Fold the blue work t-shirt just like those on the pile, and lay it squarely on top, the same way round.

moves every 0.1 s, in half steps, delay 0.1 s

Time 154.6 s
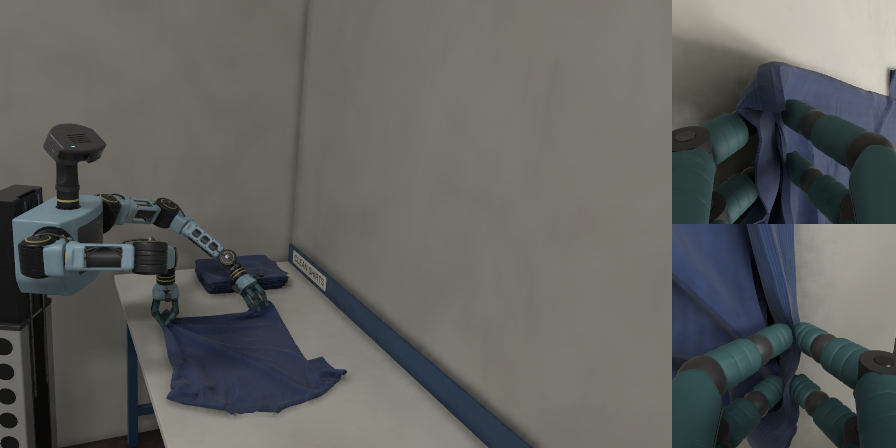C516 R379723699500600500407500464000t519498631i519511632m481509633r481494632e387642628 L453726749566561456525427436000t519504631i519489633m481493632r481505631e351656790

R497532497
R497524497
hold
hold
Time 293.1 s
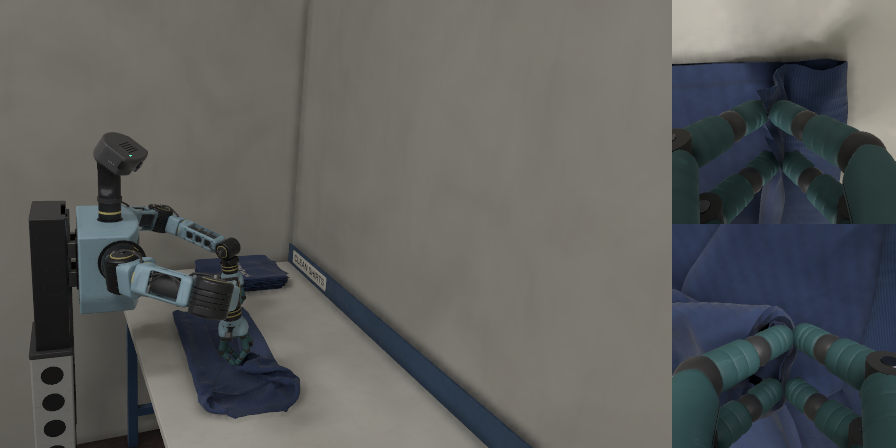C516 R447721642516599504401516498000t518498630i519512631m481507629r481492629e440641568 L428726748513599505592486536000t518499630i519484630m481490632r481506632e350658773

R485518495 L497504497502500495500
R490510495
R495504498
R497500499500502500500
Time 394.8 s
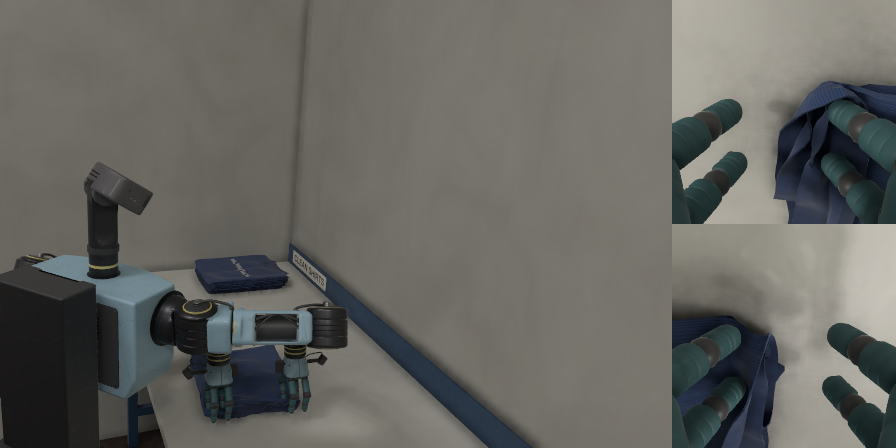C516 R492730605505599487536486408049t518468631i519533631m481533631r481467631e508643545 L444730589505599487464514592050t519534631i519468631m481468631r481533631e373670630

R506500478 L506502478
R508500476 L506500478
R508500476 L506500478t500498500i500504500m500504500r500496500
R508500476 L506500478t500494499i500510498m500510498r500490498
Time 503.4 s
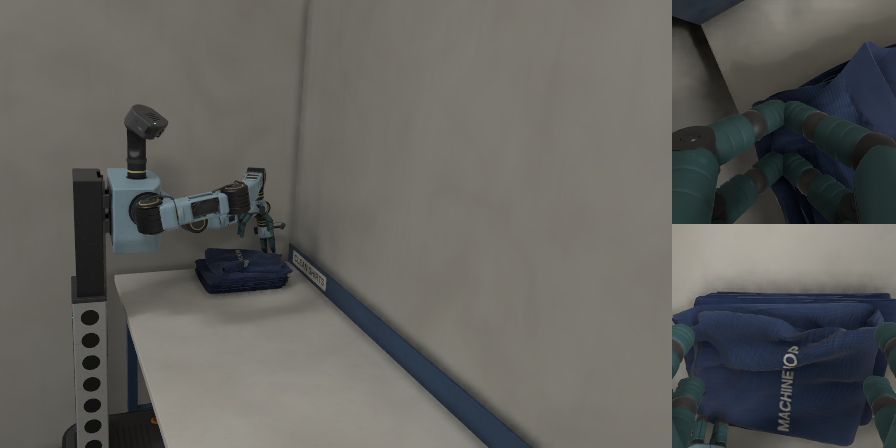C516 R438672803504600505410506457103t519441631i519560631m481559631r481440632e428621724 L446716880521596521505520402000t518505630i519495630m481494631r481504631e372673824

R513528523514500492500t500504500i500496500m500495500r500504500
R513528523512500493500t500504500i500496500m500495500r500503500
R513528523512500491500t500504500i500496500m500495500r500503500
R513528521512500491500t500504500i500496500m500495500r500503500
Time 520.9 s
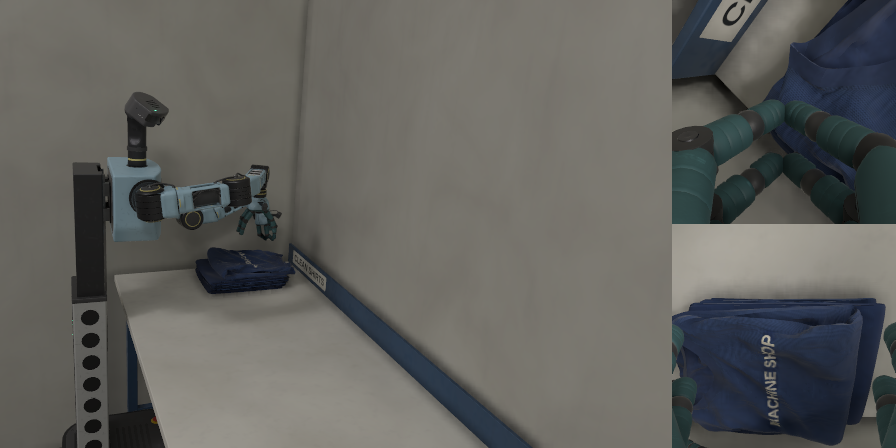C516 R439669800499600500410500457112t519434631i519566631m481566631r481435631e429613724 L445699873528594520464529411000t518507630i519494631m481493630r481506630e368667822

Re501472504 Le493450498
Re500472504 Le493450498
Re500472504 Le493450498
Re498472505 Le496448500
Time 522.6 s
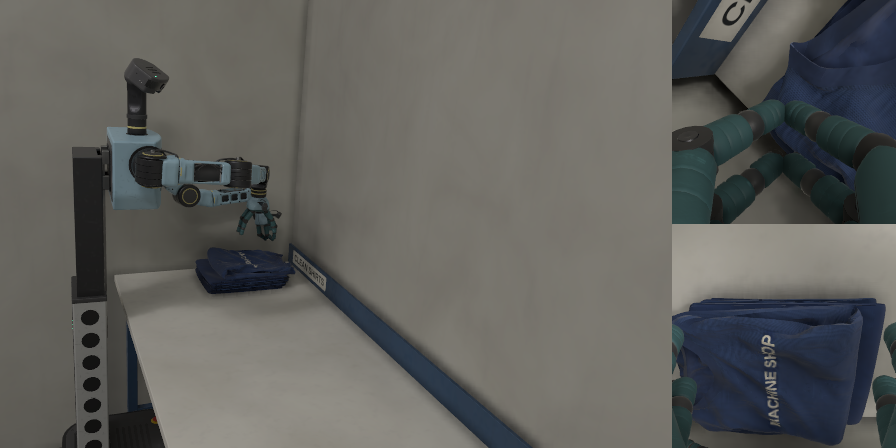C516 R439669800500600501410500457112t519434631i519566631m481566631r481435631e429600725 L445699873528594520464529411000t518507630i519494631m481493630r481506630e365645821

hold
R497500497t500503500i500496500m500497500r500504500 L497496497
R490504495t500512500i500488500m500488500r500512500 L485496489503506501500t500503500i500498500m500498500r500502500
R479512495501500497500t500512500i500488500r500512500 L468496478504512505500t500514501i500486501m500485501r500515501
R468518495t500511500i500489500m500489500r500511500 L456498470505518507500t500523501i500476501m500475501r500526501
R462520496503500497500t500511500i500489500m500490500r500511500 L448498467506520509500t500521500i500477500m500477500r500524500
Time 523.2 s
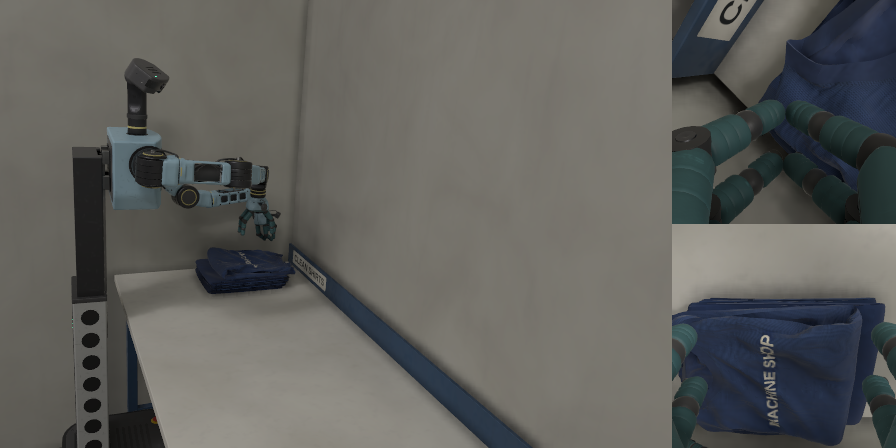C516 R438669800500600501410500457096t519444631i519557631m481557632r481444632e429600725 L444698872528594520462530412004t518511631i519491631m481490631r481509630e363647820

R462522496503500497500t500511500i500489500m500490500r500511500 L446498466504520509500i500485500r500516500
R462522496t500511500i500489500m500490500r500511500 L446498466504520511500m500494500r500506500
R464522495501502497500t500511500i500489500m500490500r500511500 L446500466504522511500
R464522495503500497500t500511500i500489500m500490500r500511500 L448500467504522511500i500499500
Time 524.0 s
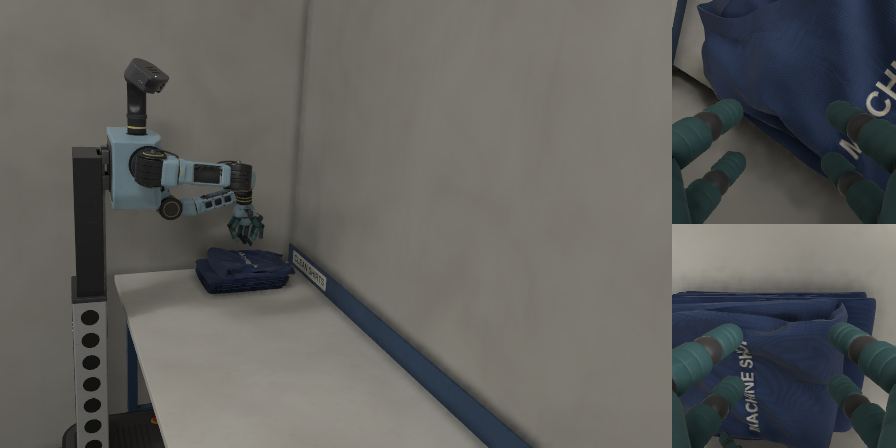C516 R427677800504600503410504457048t519469631i519533632m481534632r481467632e429602724 L427698862523595520440530426047t518532631i519468631m481468631r481532631e348657813

R462522496503500497500t500504499i500495499m500496499r500505499 L446500466504520511500
R464522497t500501499i500498499m500497499r500502499 L448500467504522509500
R473516496i500499500 L459500473503516507500
Rt500499500
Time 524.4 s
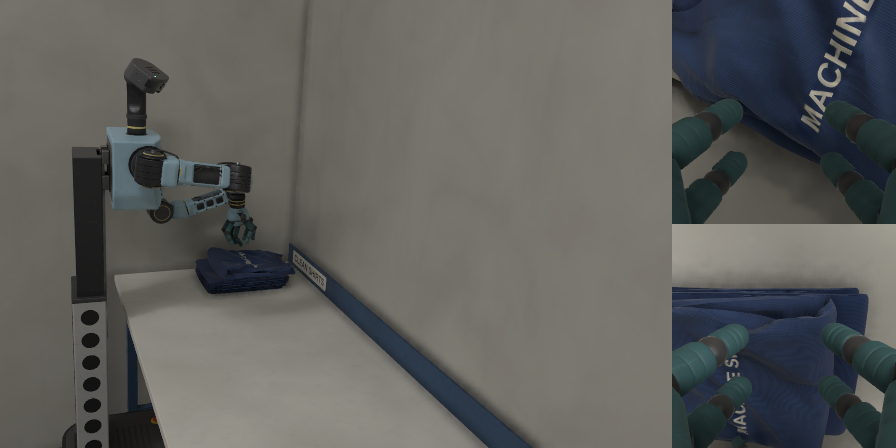C516 R421681800505600504410506457040t519472631i519529631m481529631r481471631e429604725 L419698857520596520431529434047t518531631i519468631m481468631r481532631e341660811

R492502497
hold
hold
hold
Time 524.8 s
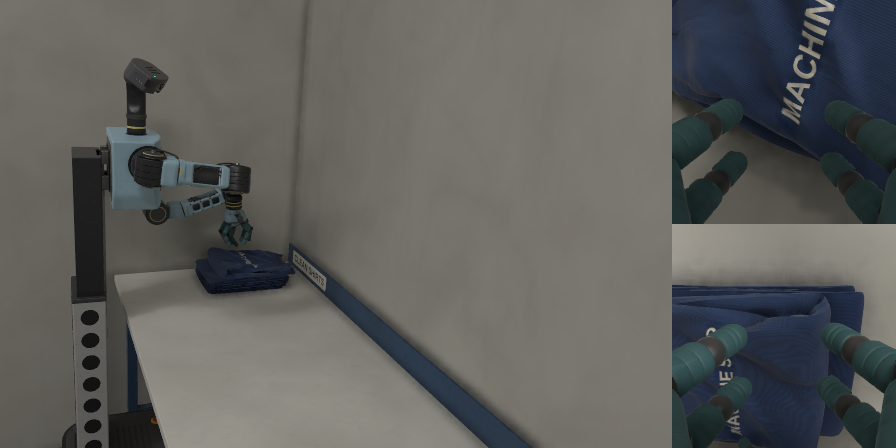C516 R419682800505600504410507457042t519471631i519529631m481529631r481471631e428604725 L416698856519596520428528437047t518531631i519468631m481468631r481532631e338661811

R487508501502500499500 L481498490501504502500
R478518504503500497500 L463498482501508502500
R468526506 L447500476501512504500
R466528507503500497500 L441500476501514504500
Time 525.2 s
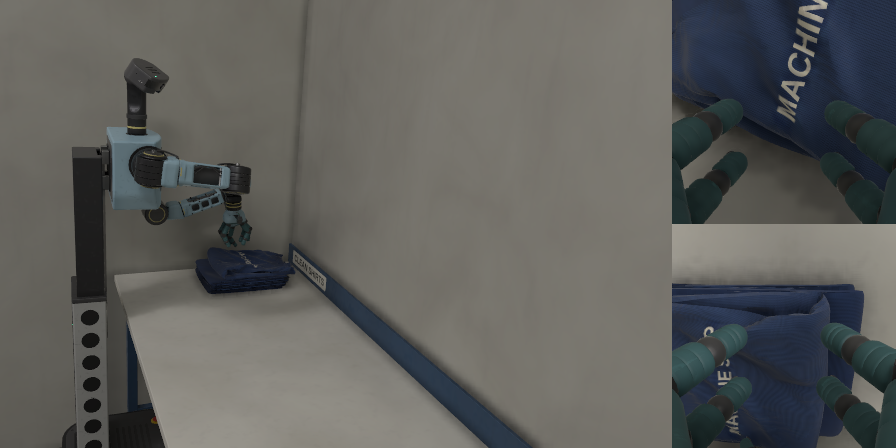C516 R418683800506600505410507457042t519471631i519529631m481529631r481471631e428605725 L414698855519596520426527438047t518531631i519468631m481468631r481532631e336662810

R464530508503500497500 L441500476502514506500
R467530509505500496500 L443500475500514506500
R466530507 L442500473500514506500
R466530507505500496500 L442502473500514504500
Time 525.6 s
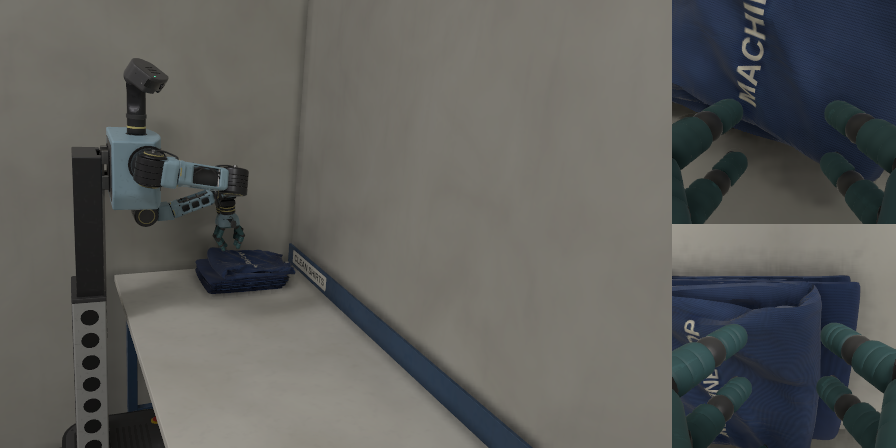C516 R413688802508599506410510458042t519471631i519529631m481529631r481471631e426607728 L405699851518596519421526444047t518531631i519468631m481468631r481532631e327663808

R466530507 L442500473500514504500
R466530507505500496500 L442500473500514504500
R466530507505500496500 L442500473500514506500
R466530507505500496500 L442502473500514506500
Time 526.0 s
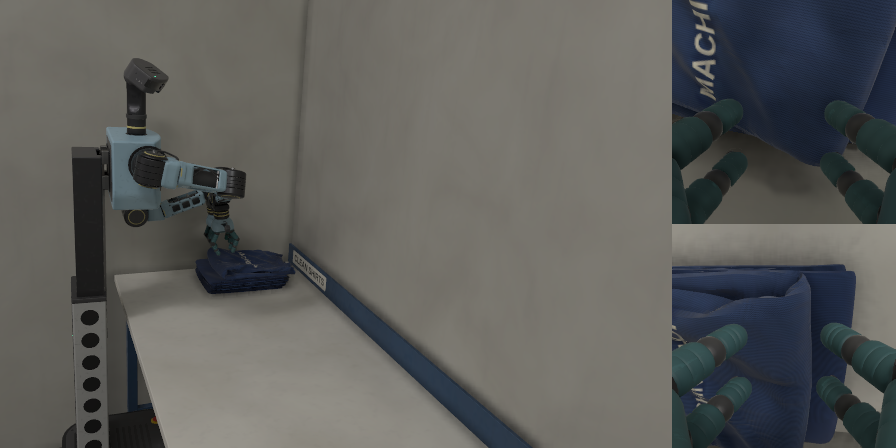C516 R407693803510599508410512458042t519471631i519529631m481529631r481471631e423610731 L395699847518597518417524450047t518531631i519468631m481468631r481532631e318663806

R466528507505500496500 L442502473500514506500
R468528506503500497500 L445500475500512504500
R476520505 L458500482
R486510501 L477498490501504502500
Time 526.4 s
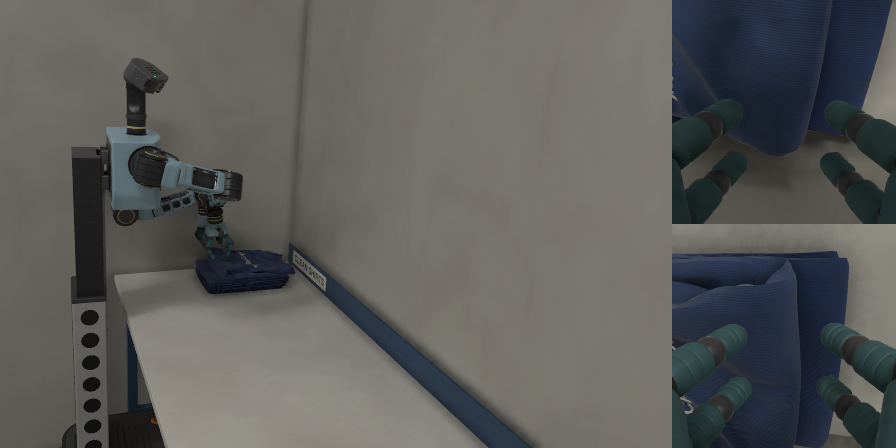C516 R402698805512599510410515458042t519471631i519529631m481529631r481471631e420613733 L386699843516597517412522457047t518531631i519468631m481468631r481532631e309662804

hold
hold
L499500496
hold
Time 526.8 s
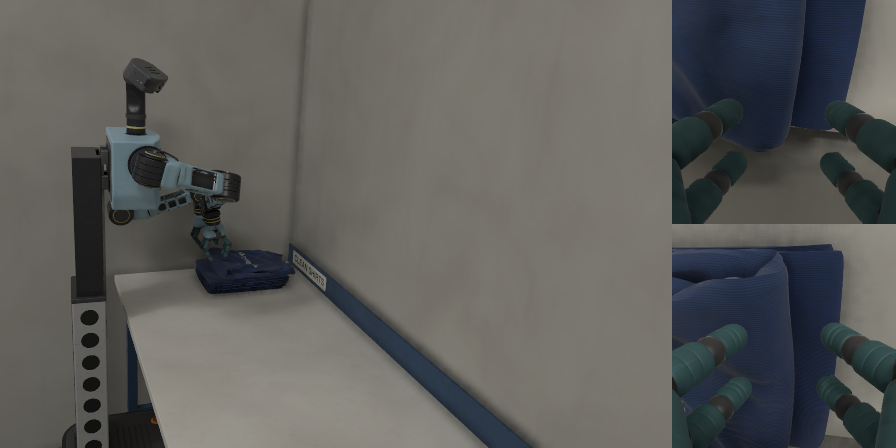C516 R401699805512599511411516458042t519471631i519529631m481529631r481471631e419614734 L384699842516597517411521459047t518531631i519468631m481469631r481532631e306662803

R497504497 L497504497498500501500
R497512497 L494512496
R495518498 L493520494497500503500
R495522498 L491524495495500504500
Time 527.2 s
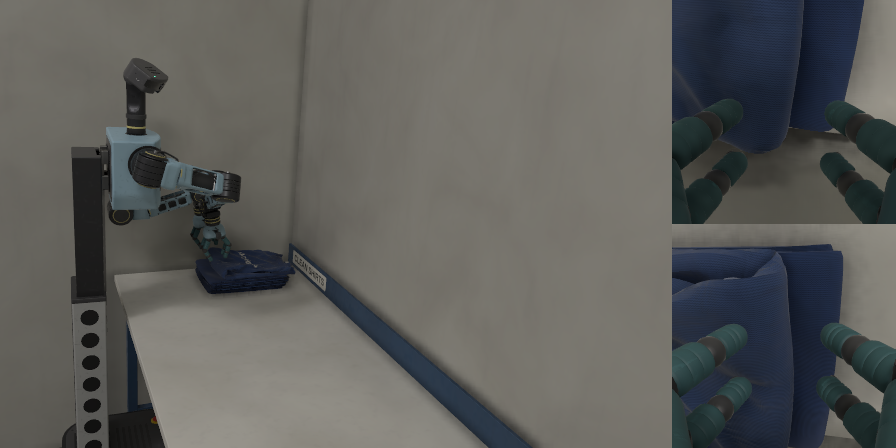C516 R400700805512599511411516458042t519471631i519529631m481529631r481471631e419614734 L383700842515598516411521459047t518531631i519468631m481469631r481532631e306662803

R492524497502500499500 L491526495495500504500
R492524497 L490526495495500504500
R492524497 L491524495497500503500
R495522498 L493522494
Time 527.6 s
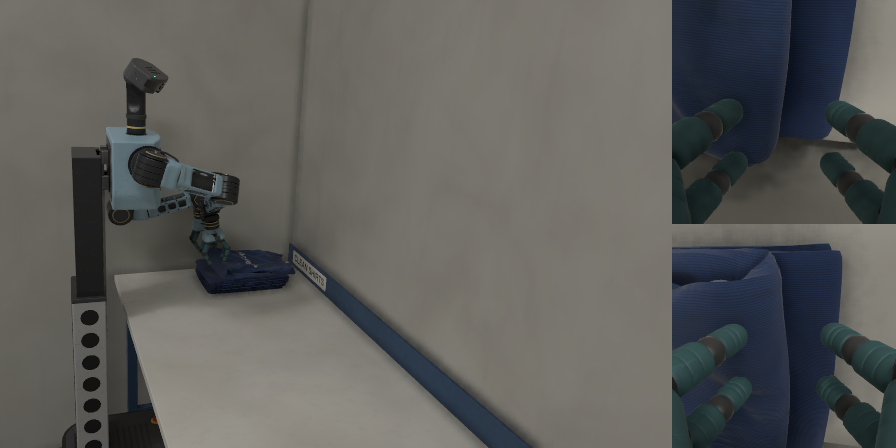C516 R400704805512599511411516458042t519471631i519529631m481529631r481471631e418617735 L382704841513598514411518458047t518531631i519468631m481469631r481532631e306662803

R497520497 L496520495
R499518498 L499518496
R499518496 L499518498
R499518498 L499516498
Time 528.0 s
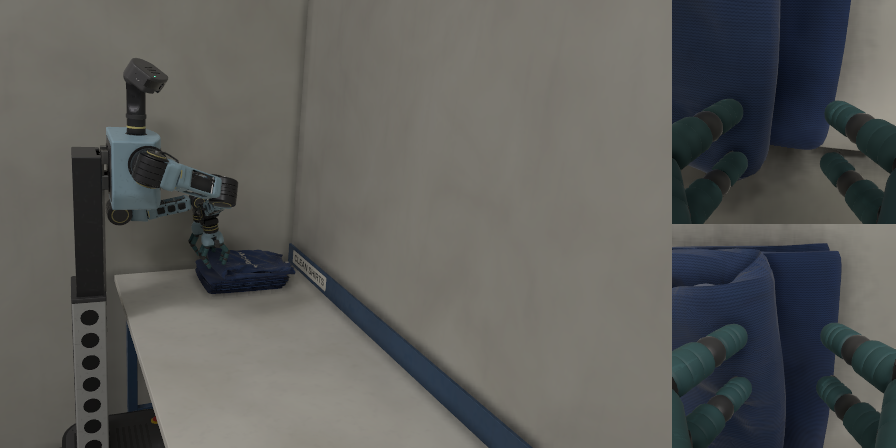C516 R399708805512599511411516458042t519471631i519529631m481529631r481471631e416619735 L381708841512598513411516458047t518531631i519468631m481469631r481532631e305662802

R499518498 L499516498
R499518496 L499518496
R499518496 L499518496
R499518496 L499518496
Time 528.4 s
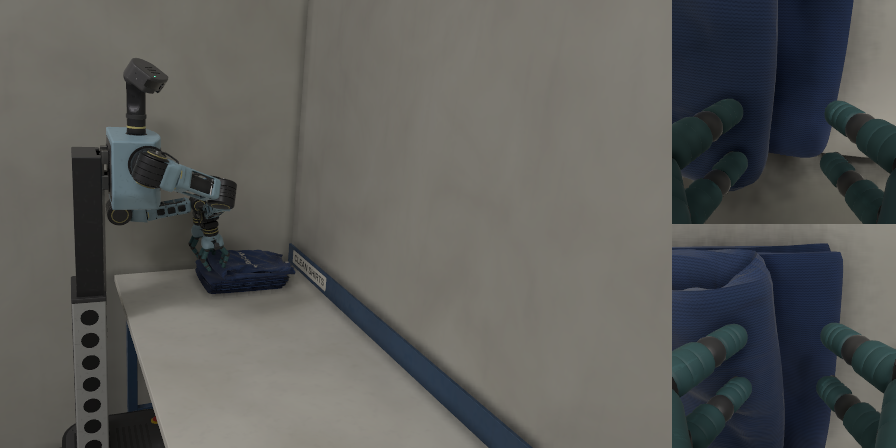C516 R399711805512599511411516458042t519471631i519529631m481529631r481471631e415620735 L381711841512598513411516458047t518531631i519468631m481469631r481532631e305662802

R499518498 L499518496
R499518498e488522496 L499518498
R499518498e487524494 L499518498
R499518496 L499518498
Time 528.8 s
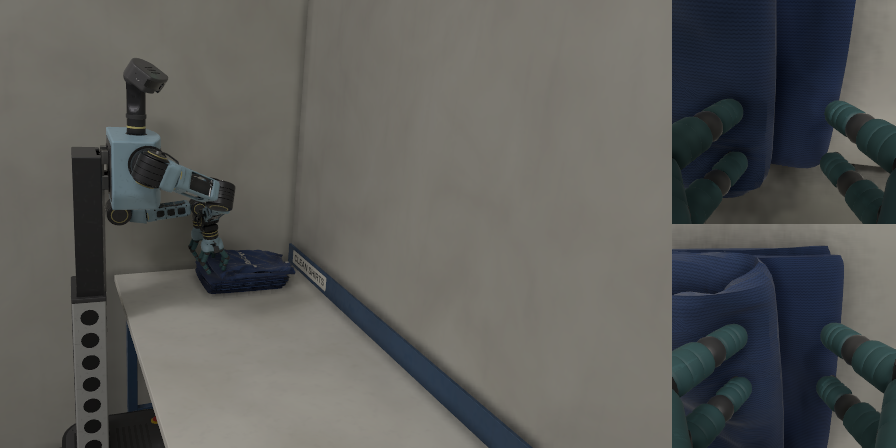C516 R399714805512599511411516458042t519471631i519529631m481529631r481471631e414623736 L381714841512598513411516458047t518531631i519468631m481468631r481532631e305662802

R499518496 L499518496i500501500
R499518496 L497518497
R499516496 L497514497
R499510498 L497510499
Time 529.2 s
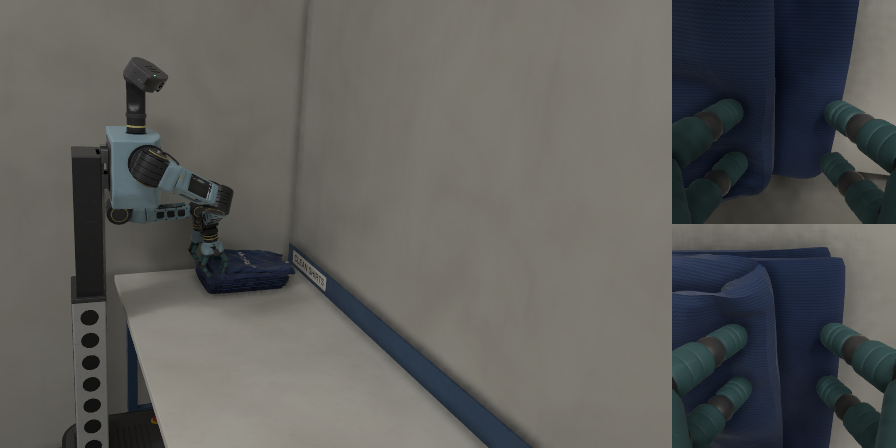C516 R399717805512599511411516458042t519471631i519529631m481529631r481471631e412625735 L381717841512598513411517458047t518531631i519469631m481468631r481532631e305661801

Rr500500501
Rt500500501
L499502498m500501499
Rr500501500
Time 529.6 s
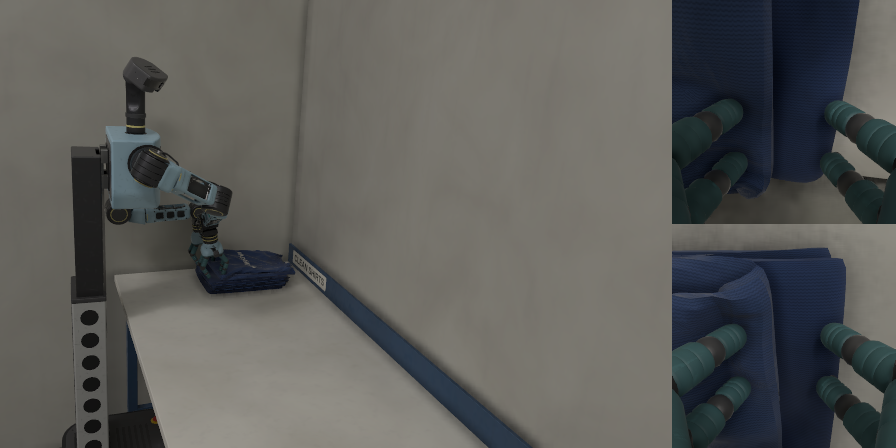C516 R399718805513599511411516458042t519471631i519529631m481529631r481470631e412626735 L381718841513598513411517458047t518531631i519468631m481469631r481532631e305661801

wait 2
R499504498 L499502498
R499506498 L499504498
R499508498 L499506498i500502499
R499508498t500500499i500500499 L499508498m500501501
hold
L499504498499500503500i500502500
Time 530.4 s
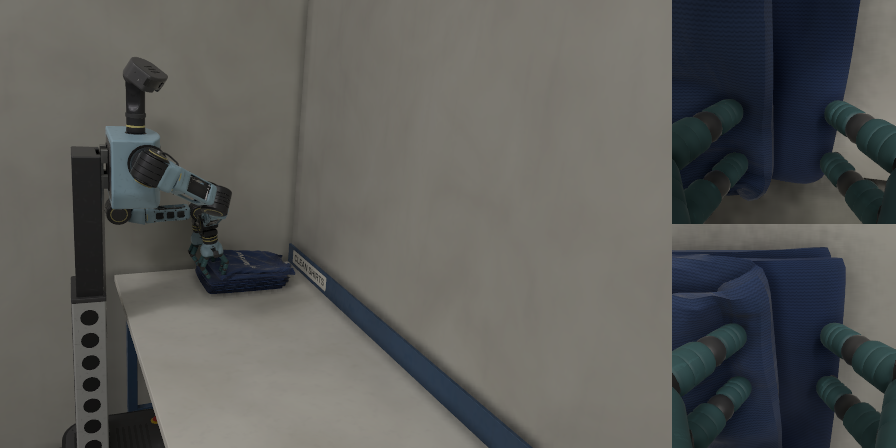C516 R399718805513599511411516458042t519471631i519529631m481529631r481471631e411626735 L381719841513598513411517458047t518531631i519469631m481469631r481532631e305661801

Rr500501500
Li500502501
Ri500500501
Rt500501501
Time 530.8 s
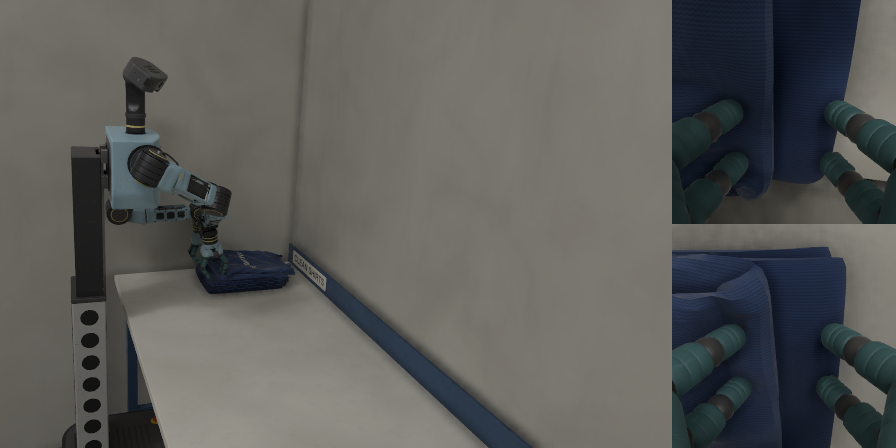C516 R399718805513599511411516458042t519470631i519529631m481529631r481471631e411627735 L381719841512598513411517458046t518531631i519469631m481469631r481532631e305661801

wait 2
R501504497t500505500i500495500m500495500r500506500 L500504500t500495500i500505500m500505500r500495500
R504504499 L503504501
R506504500t500505500 L505504502t500495500m500505500r500495500
R506504500t500506500i500495500m500495500r500506500 L505504502t500495500i500505500m500505500r500494500
R506504500i500495500r500506500 L505504502i500505500m500506500r500494500
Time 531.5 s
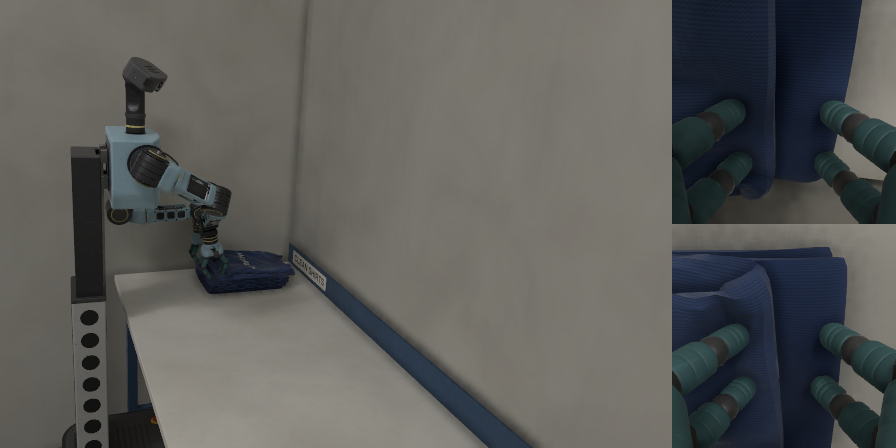C516 R399718805513598511411517458038t518473631i519527631m481525631r481474631e411626735 L382718841512598513411517458042t518528631i519470631m481472631r481528631e306661802

R506504500t500506500i500495500m500496500r500506500 L508504503i500500501r500494500
R506504500t500506500i500495500m500496500r500506500 Lt500495500i500499500m500506500r500494500
R504504500t500506500i500495500m500496500r500506500 L505504502t500495500m500506500r500494500
R504504500t500506500i500495500m500496500r500506500 L505504502t500495500m500506500r500494500
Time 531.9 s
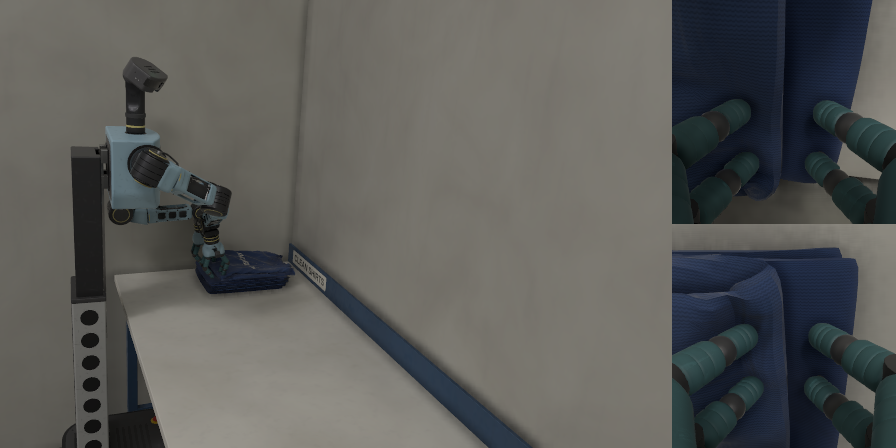C516 R400718806513598512411517458027t518478631i519521631m481520631r481479631e411626735 L383718842512598512411516458035t518524631i519473631m481477631r481521631e307661802

R504504500t500506499i500495500m500496500r500506499 L508502503t500495500m500506500r500494500
R506504500t500501499i500495500m500496500r500507499 Lt500495500m500506500r500494500
R506504500i500495500m500496500 L507502502t500495500m500506500r500494500
R504504500t500499500i500495500m500496500r500506500 L505502502t500495500m500506500r500494500
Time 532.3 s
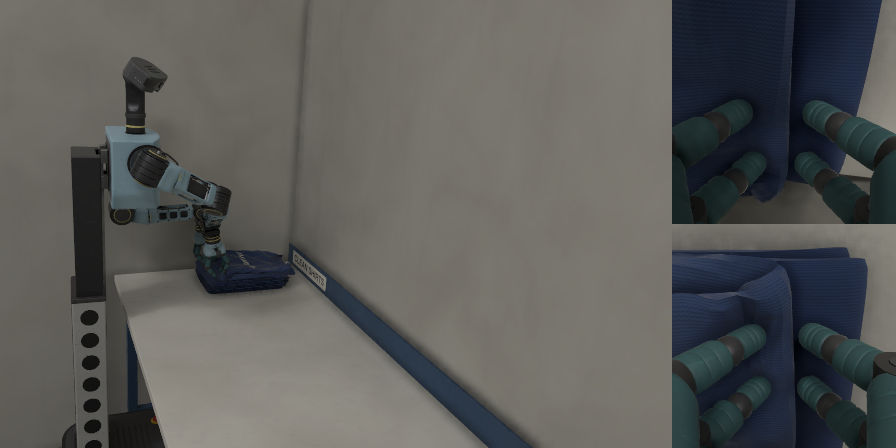C516 R402718806513598512411517458017t518482631i519516631m481516631r481484631e411626736 L384718842512598513411516458027t518518631i519474630m481481631r481514631e308662803

R504504500t500498501i500495500m500496500 L505504502t500495500m500506500r500494500
R504504499i500495500m500496500r500506500 Lt500495500m500506500r500494500
Ri500495500m500501500r500506499 Lt500495500m500507499r500494499
Ri500495500r500501499 Lt500495500m500501499r500494499
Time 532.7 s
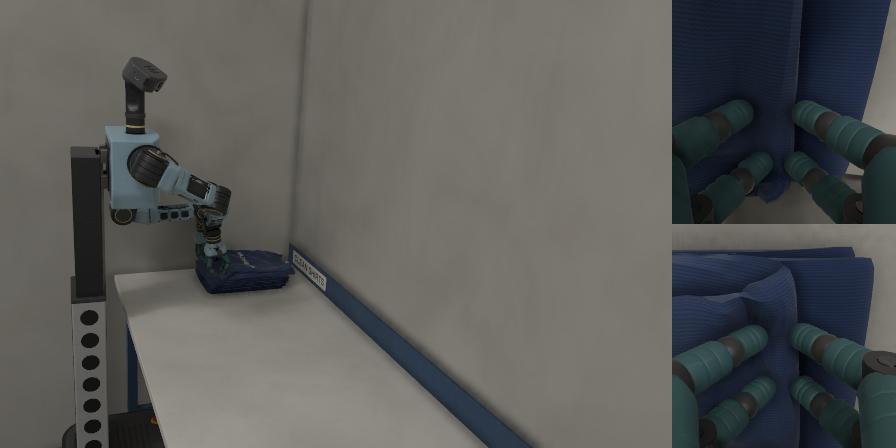C516 R402718807513598512411517458011t518483630i519510631m481511631r481487632e411626736 L385718842512598513411517458021t518511631i519475630m481485632r481508632e309662803

Ri500495500r500501499 Lt500495500m500501499r500494499
Ri500494499 Lt500495500
Ri500494499 Lt500495500m500501500
Ri500493499r500501499 Lt500494500m500501500
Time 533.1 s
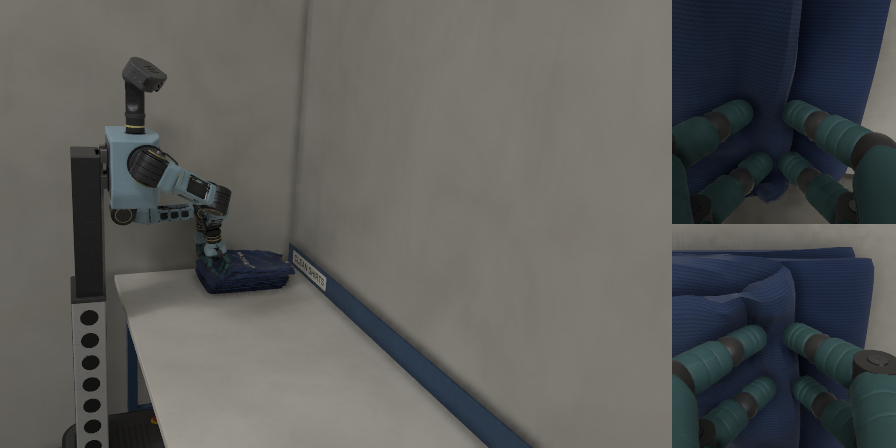C516 R402718807513598512411517458008t518482630i519507632m481513631r481487631e411626736 L384718842512598513411517458016t518506631i519474630m481485631r481504632e309662803

Rt500507498i500488494m500489496r500512495 L503506501t500495497i500506499m500508497r500492496
Rt500515494i500477486m500478489r500524488 Lt500488493i500519495m500521491r500480489
Rt500520491i500470478m500471483r500531482 Lt500483489i500530489m500531484r500470480
Ri500472480r500527484 Lt500484490i500530488m500533482r500469478
